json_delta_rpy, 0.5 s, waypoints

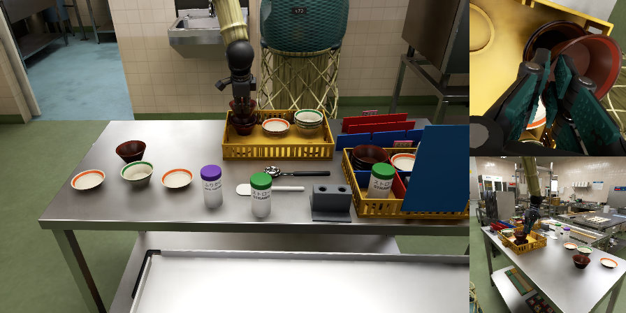R 637 -150 134, -35 -7 -93, -92 -15 36, 8. Base. Camera 1756 104 697, -80 -21 -56, -22 97 -4

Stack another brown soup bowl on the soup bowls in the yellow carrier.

{"arm": {"position": {"x": 0.3, "y": 0.4, "z": -14.0}, "rotation": {"roll": 0.3, "pitch": 0.0, "yaw": -0.1}, "grip": 0.00}, "base": {"forward": 0.2, "left": 0.0, "turn_left": 0.0}}
